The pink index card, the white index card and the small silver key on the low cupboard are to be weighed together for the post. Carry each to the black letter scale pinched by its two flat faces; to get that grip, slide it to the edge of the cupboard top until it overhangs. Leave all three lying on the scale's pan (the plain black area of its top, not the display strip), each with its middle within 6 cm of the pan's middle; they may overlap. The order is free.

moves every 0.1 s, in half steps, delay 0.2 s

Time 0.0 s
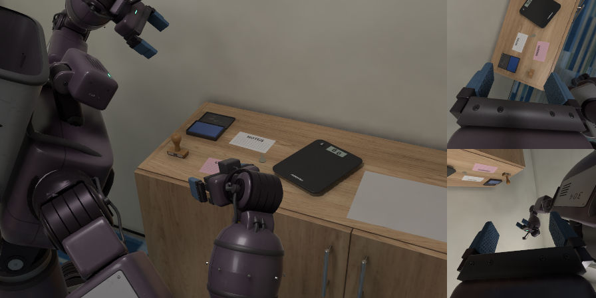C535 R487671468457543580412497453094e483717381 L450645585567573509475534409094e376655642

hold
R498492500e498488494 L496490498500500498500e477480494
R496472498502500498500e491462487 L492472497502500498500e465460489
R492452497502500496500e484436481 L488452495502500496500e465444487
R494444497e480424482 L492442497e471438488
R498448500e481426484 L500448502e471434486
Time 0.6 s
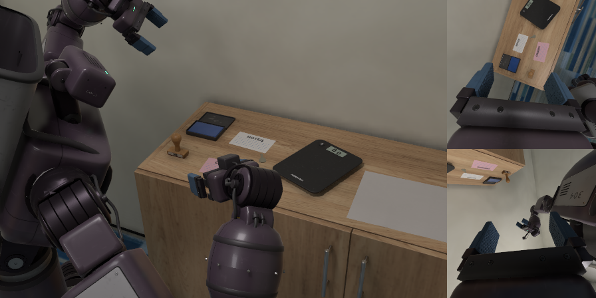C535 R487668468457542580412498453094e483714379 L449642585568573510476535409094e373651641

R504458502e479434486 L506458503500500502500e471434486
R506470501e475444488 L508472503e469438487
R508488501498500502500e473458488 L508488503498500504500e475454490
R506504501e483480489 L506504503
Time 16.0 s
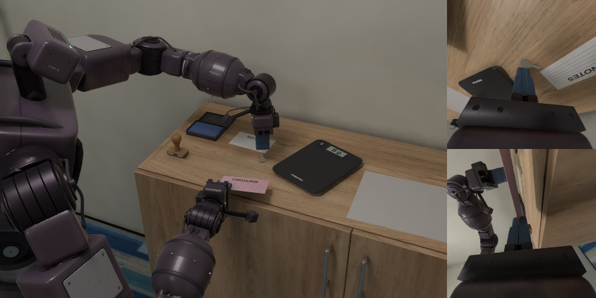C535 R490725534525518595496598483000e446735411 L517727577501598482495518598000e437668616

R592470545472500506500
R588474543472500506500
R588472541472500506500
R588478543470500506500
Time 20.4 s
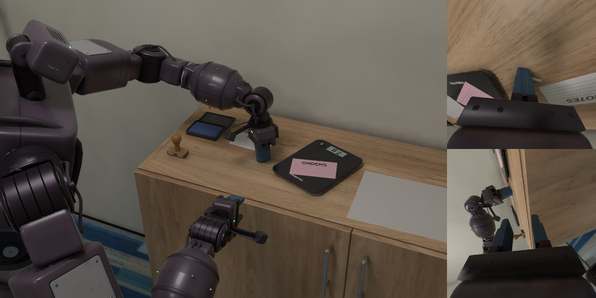C535 R497727515533531589489595471036e446731397 L518737576506598482472519594000e436674614

R495544484535500487500 L500508494498462498500
R499528488521500492500 L500508494498460498500
L500508496496460498500
R500500500502500500500 L500508494496462500500
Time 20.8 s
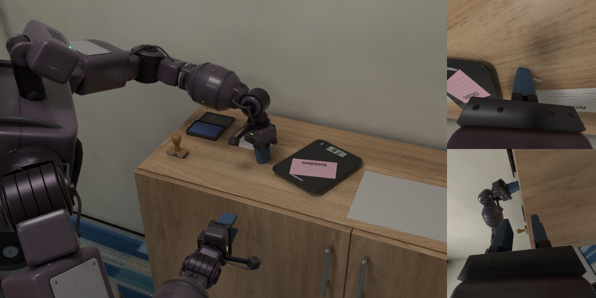C535 R493737510535502594499600498036e442728388 L518737575512598483446521581000e434675616

L500508494496462500500
L500508494498462498500
L500508494498462498500
L500508496498462498500
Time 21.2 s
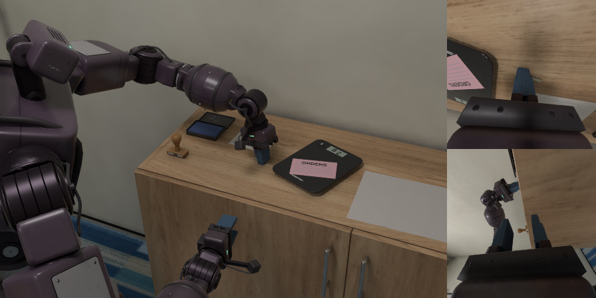C535 R493737510535500594500600500036e443727387 L518737574517597485426523563000e433675616

L500508496498462498500
L498508496498460498500
L498508496498460498500
L498508496498462498500
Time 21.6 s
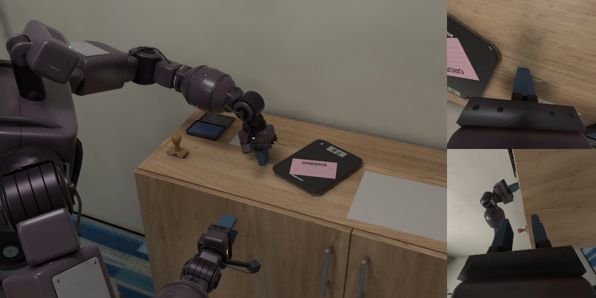C535 R493737510535500594500600500036e443727387 L518737574523597490412525540000e432676617

L498508496500462498500
L498508496500462498500
L498508494498462498500
L495508492498462498500
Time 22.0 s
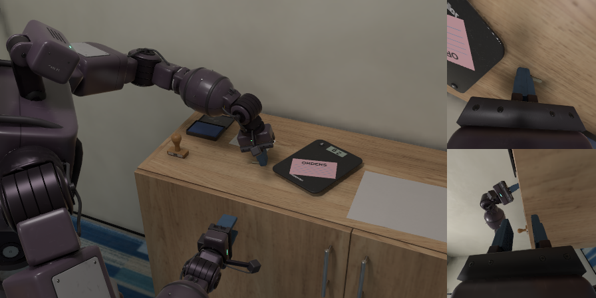C535 R493737510535500594500600500036e443727387 L518737573527596497405527514000e431678617

L495508488500462498500
L493508485500462500500
L492508481500460500500
L492510477500460498500
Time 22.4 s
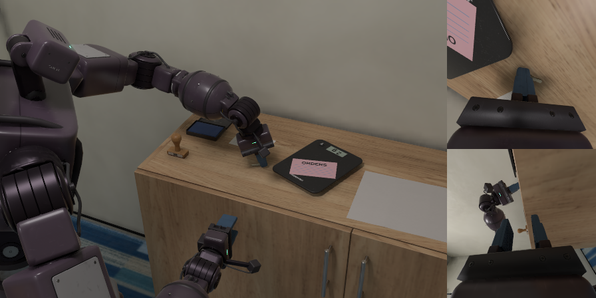C535 R493737510535500594500600500036e443727387 L518737572529596503405529491000e431679616

L490510471500462498500
L487510467500462498500
L485510463500462500500
L482510457500462500500
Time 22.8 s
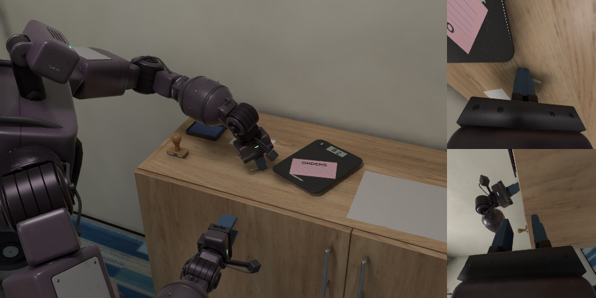C535 R493737510535500594500600500036e443727387 L516737567528595512412530462000e433682613

L484510455500462498500
L482510449500462498500
L482510447500462500500
L479510446502462500500
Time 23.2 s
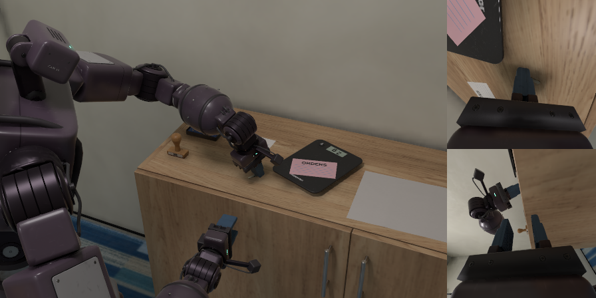C535 R493737510535500594500600500036e443727387 L513737559525595520427532440000e436686608

L480510448502462500500
L479510446500462500500
L479510446500464500500e523516460
L484510453500476502500e526496472
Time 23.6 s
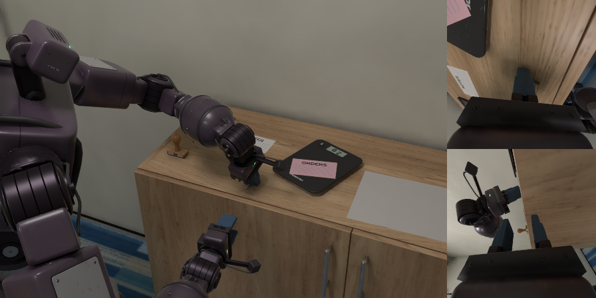C535 R493737510535500594500600500036e443727387 L509737549520594527446534423000e440691601

L487510461500490502500e525484484
L490510471e517484491
L486510473e511490491
L486510473e507500489
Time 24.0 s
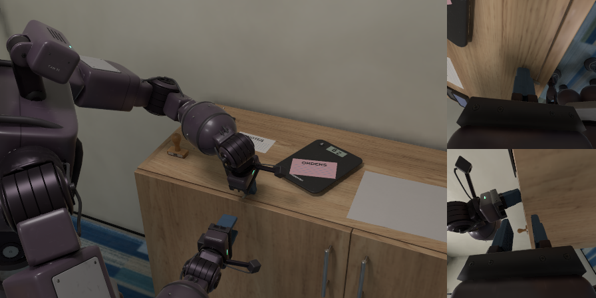C535 R493737510535500594500600500036e443727387 L506737540516594531457535416000e445690595

L486504473e507500489
L491474483e516472501
L497446492e521450510
L502448500
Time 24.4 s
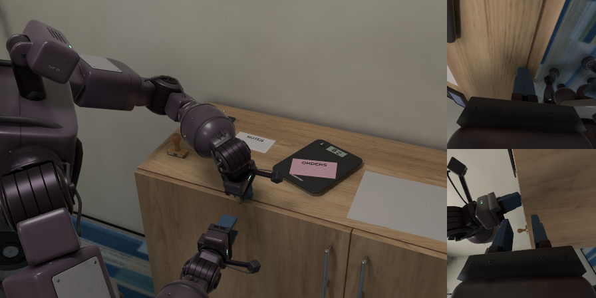C535 R493737510535500594500600500036e443727387 L503737535515594530457534416000e447689593

hold
hold
hold
L501524508500506500500
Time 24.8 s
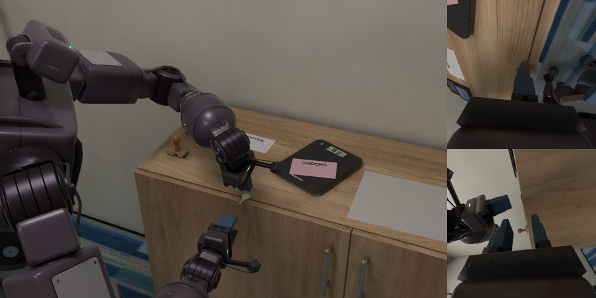C535 R493737510535500594500600500036e443727387 L503729535515594530457534416000e450682594

R500500500 L503546512500512500500
L501550512500510500500
L502532504
L500516498
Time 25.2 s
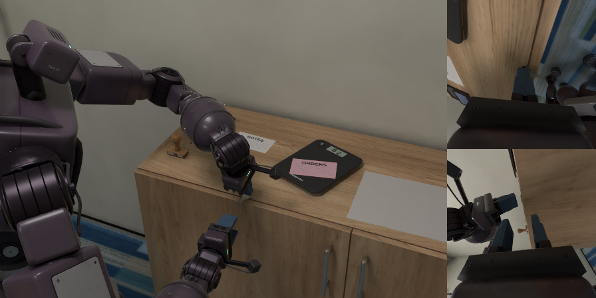C535 R493737510535500594500600500036e443727387 L503735536517594529453534419000e449683595

hold
L495508492
L493502487
L493474487
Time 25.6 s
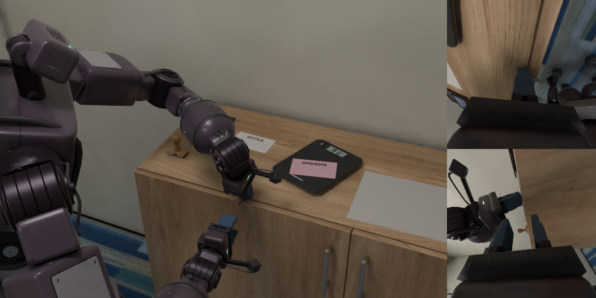C535 R493737510535500594500600500036e443727387 L504737537518594530453534419000e448685595

L498446494
L502448500
hold
hold
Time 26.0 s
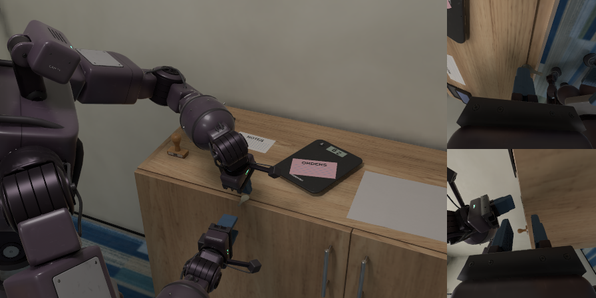C535 R493737510535500594500600500036e443727387 L503730535518594529452534419000e449683595

L500502500
R500500506 L500496506
R511502531 L505488534500502500500
R521506560 L510484567500506500500
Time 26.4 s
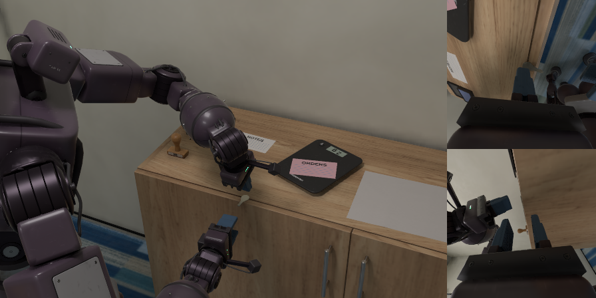C535 R493737510535500594500600500036e443727387 L503729535517594529452534419000e450681595

R524504568 L512490593500510500500
R521502558 L512498599500516500500
R518502547 L512504601500520500500
R513502539 L515506603500520500500
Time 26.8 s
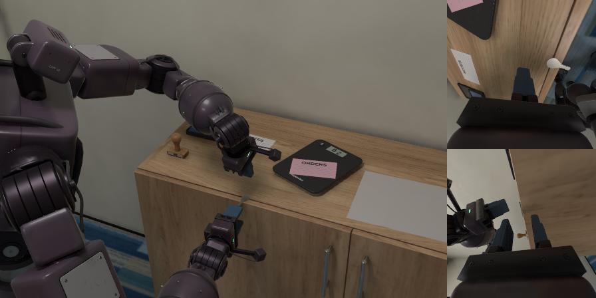C535 R497738521535500594500600500036e446730396 L505727549519594528448534422000e445677604

R508502523 L515506603500520500500
L514504601500520500500
L513506603500520500500
L513508603500520500500
